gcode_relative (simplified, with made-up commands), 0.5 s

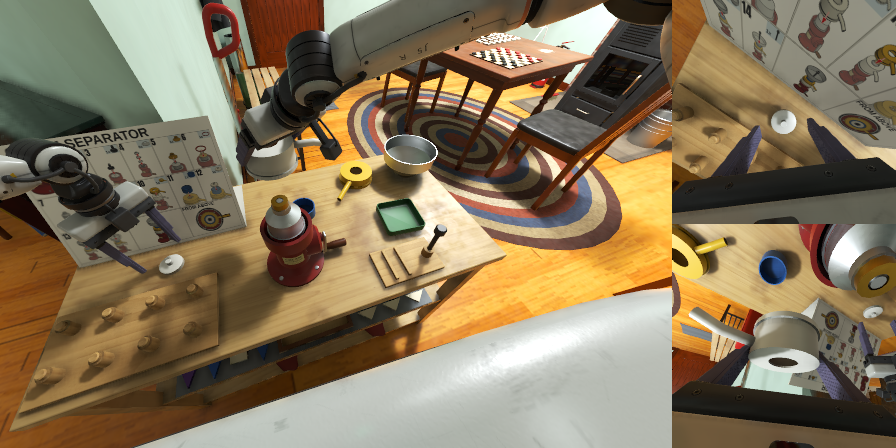R 604 12 239, 61 34 -71, -49 87 0, 109. L 529 321 56, 0 0 -100, 75 -66 0, 85. Base. Head -15 52. Camera 143 -20 520, 60 -16 -78, -26 -96 0

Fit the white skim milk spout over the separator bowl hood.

T1 G91 G1 X-108.5 Y-2.6 Z42.0 A-0.2 B0.3 C-0.6 S99.4
